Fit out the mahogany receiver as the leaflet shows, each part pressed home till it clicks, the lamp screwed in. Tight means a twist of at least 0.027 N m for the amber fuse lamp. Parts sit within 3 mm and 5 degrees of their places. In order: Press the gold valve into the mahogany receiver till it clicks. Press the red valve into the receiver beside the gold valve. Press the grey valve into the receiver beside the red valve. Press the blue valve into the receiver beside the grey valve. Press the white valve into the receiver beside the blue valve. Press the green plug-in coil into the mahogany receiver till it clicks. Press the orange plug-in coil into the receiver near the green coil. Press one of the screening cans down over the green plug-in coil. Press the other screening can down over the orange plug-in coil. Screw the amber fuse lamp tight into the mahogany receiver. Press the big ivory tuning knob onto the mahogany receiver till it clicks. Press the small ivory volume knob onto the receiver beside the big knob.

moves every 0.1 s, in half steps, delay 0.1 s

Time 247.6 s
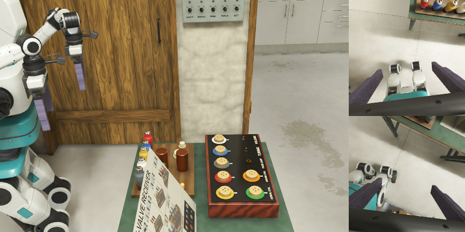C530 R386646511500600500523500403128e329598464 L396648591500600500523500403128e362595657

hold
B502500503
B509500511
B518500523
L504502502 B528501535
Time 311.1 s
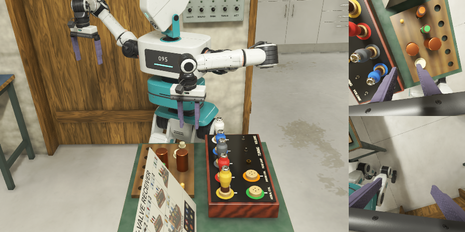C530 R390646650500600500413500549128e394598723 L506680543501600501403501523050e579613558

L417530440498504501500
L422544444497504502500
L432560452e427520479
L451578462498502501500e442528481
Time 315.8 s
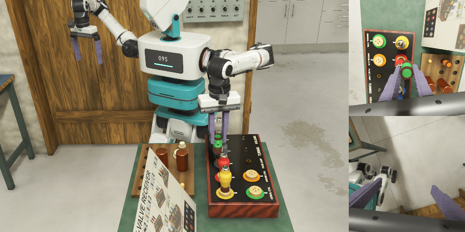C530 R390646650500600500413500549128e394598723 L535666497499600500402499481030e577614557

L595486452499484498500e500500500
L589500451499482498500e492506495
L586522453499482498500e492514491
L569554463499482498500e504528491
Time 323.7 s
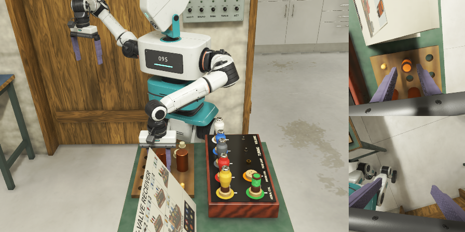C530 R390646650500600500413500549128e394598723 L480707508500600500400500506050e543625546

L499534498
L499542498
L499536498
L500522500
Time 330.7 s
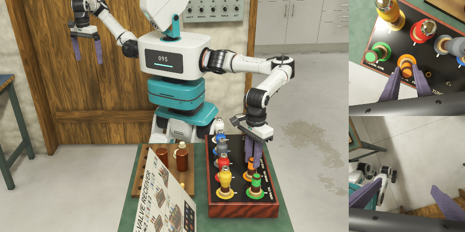C530 R390646651500600500413500549128e394598723 L564697504500600500447501585030e602632569

L501528502501500502500
L503532501
hold
hold
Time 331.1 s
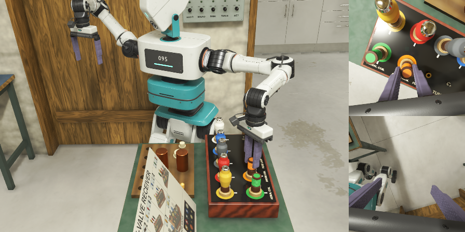C530 R390647651500600500413500549128e394598723 L564697504500600499447501585030e602632569

hold
L502536503
L501540502
L501544502
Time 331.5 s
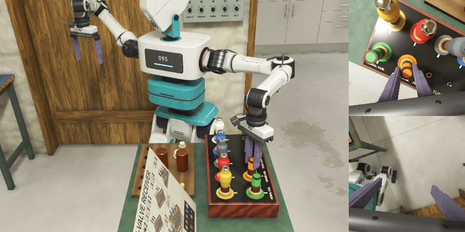C530 R390647651500600499413500548128e394598723 L564697504500600498447501585030e603632569

L501548502
hold
hold
hold
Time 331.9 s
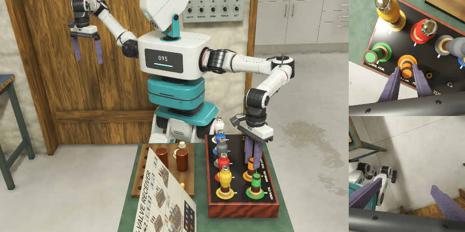C530 R390647651500600499413500549128e394598723 L564698504500600498447502585031e603633569

L502522503
L502502503504500500513
L499498503
L499498503
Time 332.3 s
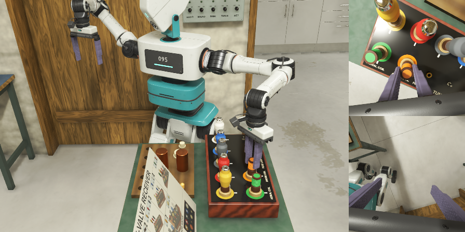C530 R390647650500600500413500549128e394598723 L564698504500600499447501585030e603633570

hold
hold
hold
R500502500
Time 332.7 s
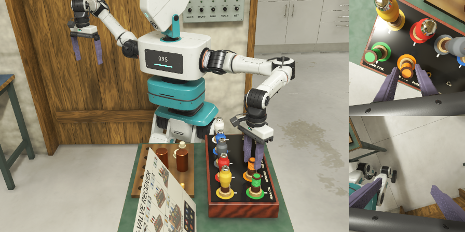C530 R390646650500600500413500549128e394598723 L565698504500600500447500585043e603633569

hold
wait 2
L500478500
L498454501500502500500
L492428502500510500500
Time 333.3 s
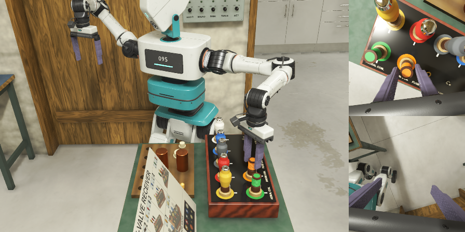C530 R390646650500600500413500549128e394598723 L565696504500600500447500585043e602632569

L482412509500522500524
L460418522500530500500
L435438535500532500500
L418470542502534499500
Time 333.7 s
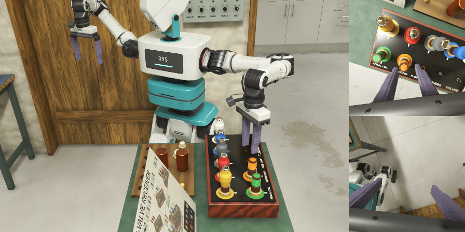C530 R390646650500600500413500549128e394598723 L562681506500600499457500590043e600628568

L408496546502536499500
L405510548500534500500
L406512549501534502500
L408514548501534502500e467478480
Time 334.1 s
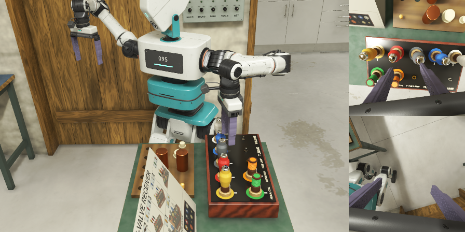C530 R390646650500600500413500549128e394598723 L541676516501600499485501599067e596624565

L405514548501534502500
L405516548501534502500
L407520547501536502500
L413532545501536502500
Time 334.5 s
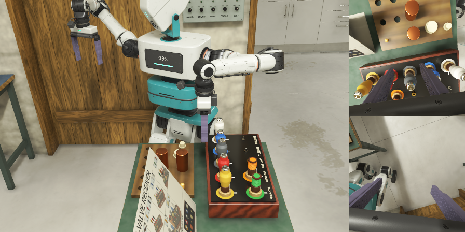C530 R390647650500600500413500549128e394598723 L520679527500600500511500599067e587619560

L420548541501534502500
L439570530501526502500e457504479
L459582520501518502500
L480572510499510503500
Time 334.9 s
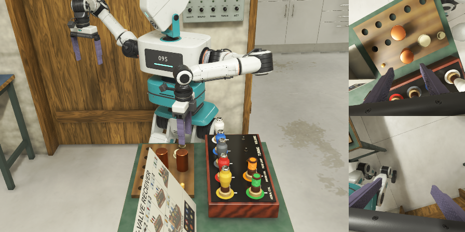C530 R390647650500600500413500549128e394598723 L503689535501600500535500594067e575619554

L493552504
L498526501
L500508500500500500500
hold
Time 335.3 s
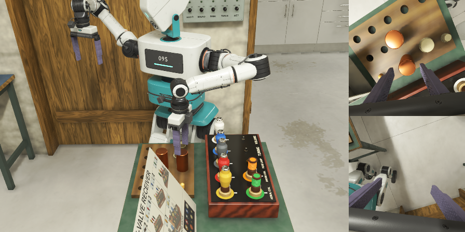C530 R390646650500600500413500549128e394598723 L500701537500600500539500592067e573622552

hold
L502520499
L503540501
L501548502
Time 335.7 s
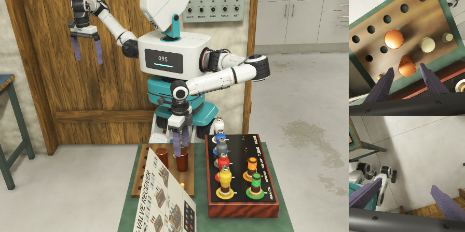C530 R390646650500600500413500549128e394598723 L500703537500600500539500592067e573623552

L500542500
L500526500
hold
hold
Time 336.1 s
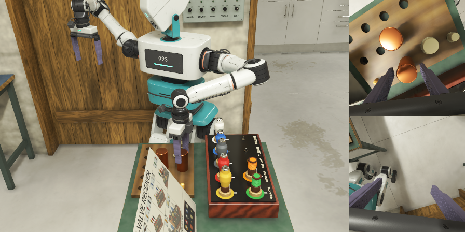C530 R390647650500600500413500549128e394598723 L500711537500600500539500592067e572626551

L500498500500500500460
L500500500500500500460
L500500500500500500460
L500500500500500500460
L500500500500500500460
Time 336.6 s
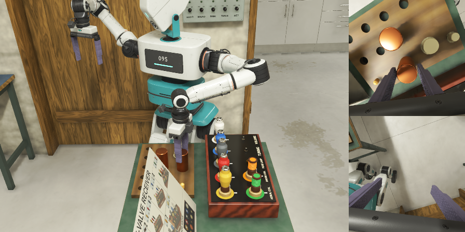C530 R390647650500600500413500549128e394598723 L500711537500600500539500592048e572626551

L500500500500500500490
L500500500500500500490
L500500500500500500490
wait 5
L500480500
L500456500
L500426500
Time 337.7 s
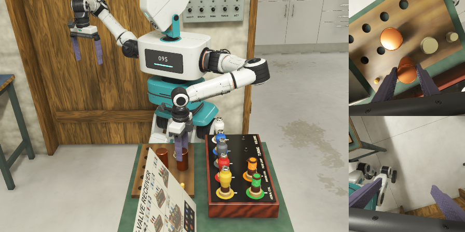C530 R390647650500600500413500549128e394598723 L500708537500600500539500592048e572626551

L502408499e505462513
L503398498
L506398494
L520402483
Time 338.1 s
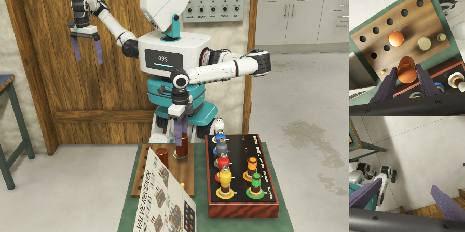C530 R390647650500600500413500549128e394598723 L501691537499600500539500592048e574619554

L534412470
L550430456
L564448443
L571464436e527500514
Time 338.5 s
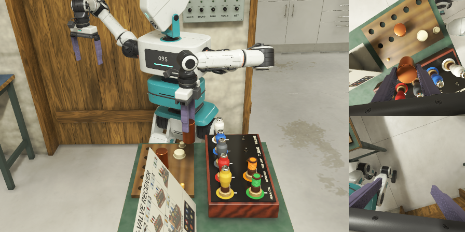C530 R390647650500600500413500549128e394598723 L510671529499600500540500592048e578615557

L575476434
L576482433
L577484430
L577484430
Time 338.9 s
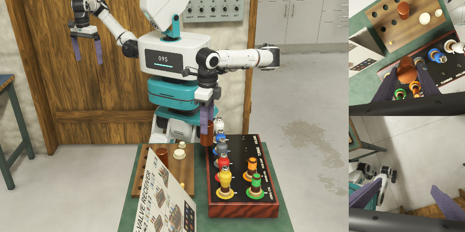C530 R390647650500600500413500549128e394598723 L526665515499600501540500592048e584616559

L577482430
L575482431
L575482431
L577486430e477488493
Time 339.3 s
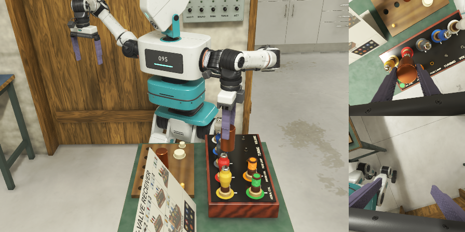C530 R390647650500600500413500549128e394598723 L543661500499600501539500592048e584617559

L575494431
L570516434
L561546442
L543574458
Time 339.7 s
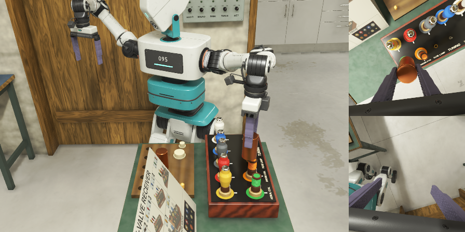C530 R390647650500600500413500549128e394598723 L559663486499600501539500592048e578616556

L523594477
L508600490
L501596497
L500576500
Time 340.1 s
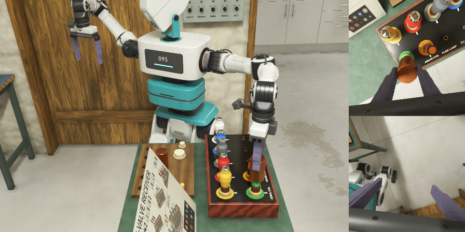C530 R390646650500600500413500549128e394598723 L564680482500600500540500592048e579624554

L500552500
L497524499
hold
L500498500
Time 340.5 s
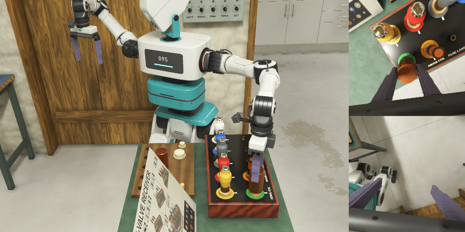C530 R390647650500600500413500549128e394598723 L564692482500600500539500592048e582629555

hold
L500500500
L500502500
L500504500
L500508500
L500510500
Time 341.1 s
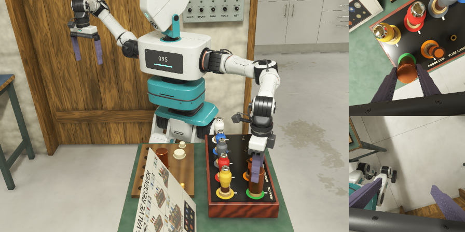C530 R390647650500600500413500549128e394598723 L564693482500600500539500592048e582629555

L500510500
L501510502
L501510502
L500510500
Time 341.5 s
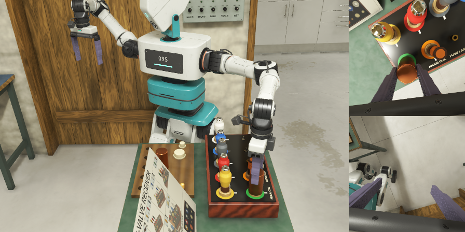C530 R390647650500600500413500549128e394598723 L564695482500600500539500592048e583630555

L499510498
L500510500
L500510500
L500516500
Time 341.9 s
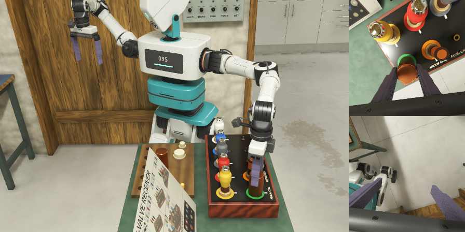C530 R390647650500600500413500549128e394598723 L564697482500600500539500592048e583631555

L500520500
L500524500
L502528499
L502532499
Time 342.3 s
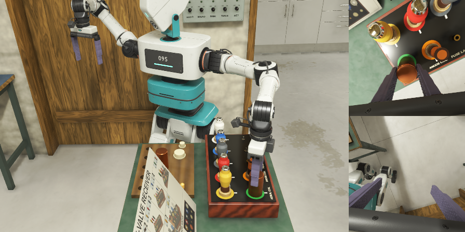C530 R390647651500600500413500549128e394598723 L564697482500600500539500592048e583631554

hold
hold
hold
L502516499
L502502499500500500514
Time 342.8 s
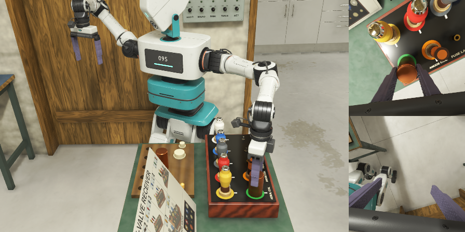C530 R390647651500600499413500549128e394598723 L564697482500600500539500592048e582631554

L500498500
hold
hold
hold
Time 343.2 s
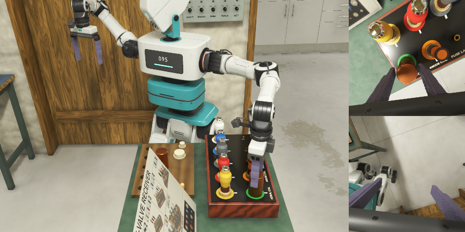C530 R390646650500600500413500549128e394598723 L564697482500600500539500592062e583631555

hold
L500478500
L500452500
L491424505500502500500e489464502
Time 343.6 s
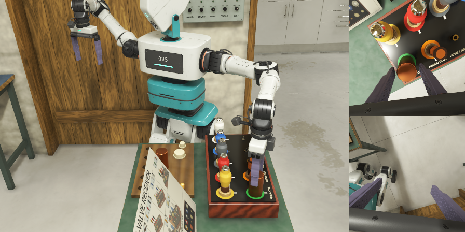C530 R390646650500600500413500549128e394598723 L564693482500600500539500592062e583630555

L480412514
L457424530500504500500
L433454547502506499506
L418484558502506499500
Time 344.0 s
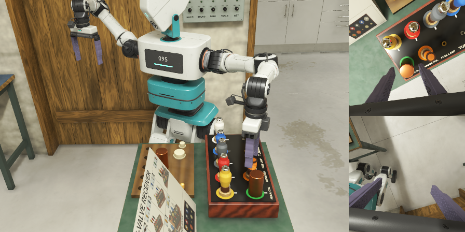C530 R390647650500600500413500549128e394598723 L557677486500600499542501591062e582623556

L412504562
L412512562501504502500
L412514562501506502500
L410514563501506502500e488492496
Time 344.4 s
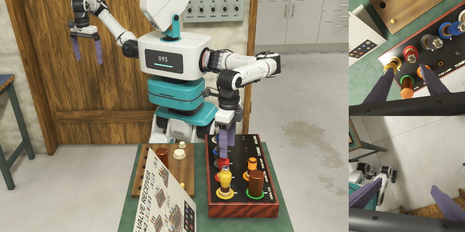C530 R390646650500600500413500549128e394598723 L538677500500600499545500589068e585622558

L410514563503506501500e479488492
L410514563e472488489
L409514562501504502500
L412512562501506502500
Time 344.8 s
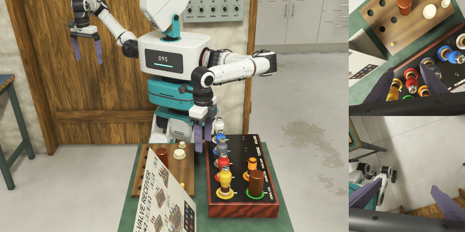C530 R390646650500600500413500549128e394598723 L518680513501600500548500588068e580620556

L412512562501506502500
L411512561501506502500
L411514561501506502500
L413520561e437484489
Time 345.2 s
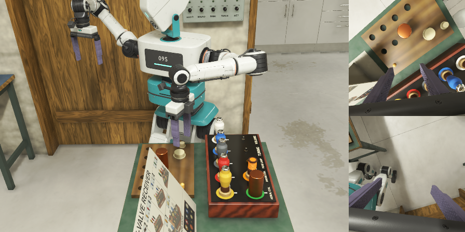C530 R390647650500600500413500549128e394598723 L499683527500600500552500585068e571618553

L417528559500504500500
L431550548500504500500
L449572535501504502500
L472570519
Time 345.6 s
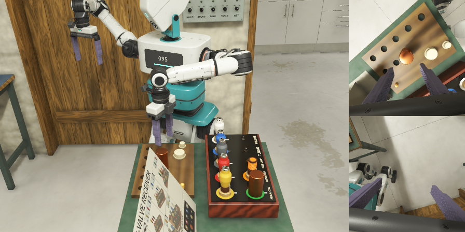C530 R390647650500600500413500549128e394598723 L482692538501600500555500584068e557616550

L490552506
L498528501
hold
hold
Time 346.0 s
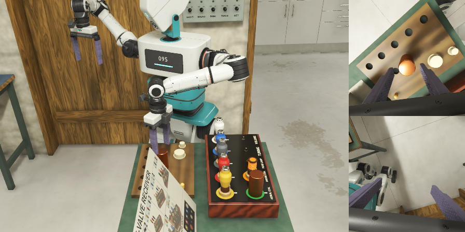C530 R390647650500600500413500549128e394598723 L479701540500600500555500584068e553621548

hold
L500518500
L500540500
L500548500
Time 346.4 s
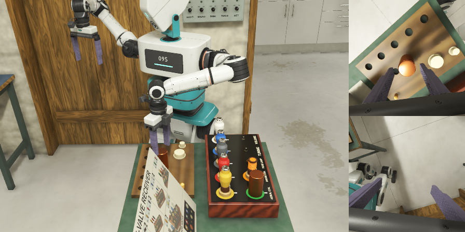C530 R390647650500600500413500549128e394598723 L480703540500600500555500584068e553621548

L501542502
L501524502
hold
hold
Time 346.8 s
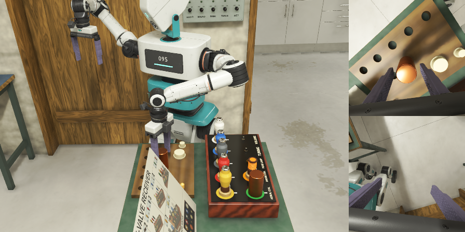C530 R390646650500600500413500549128e394598723 L480711540500600500555500583068e552625547

L499500498500500500460
L499500498500500500460
L500500500500500500460
hold
L500500500500500500460
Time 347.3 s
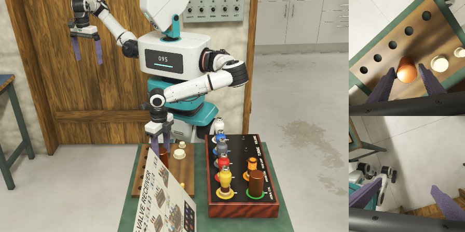C530 R390647650500600500413500549128e394598723 L480711540500600500555500583051e552625547

L500500500500500500490
L500500500500500500490
L500500500500500500490
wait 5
L500478500
L500452500
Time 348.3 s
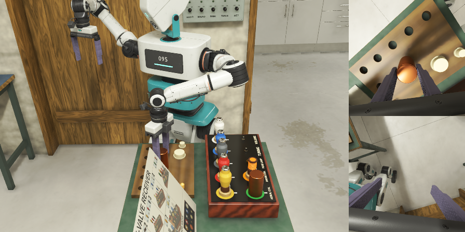C530 R390647650500600500413500549128e394598723 L480711540500600500555500583049e552625547

L500422500
L504404500e511456514
L517398494e519454516
L533400485
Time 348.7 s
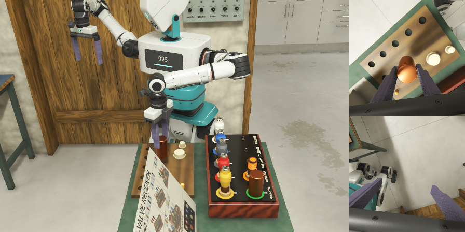C530 R390647650500600500413500549128e394598723 L480693540500600500555500583049e554619549

L553414475
L570430469
L584448466
L591460462
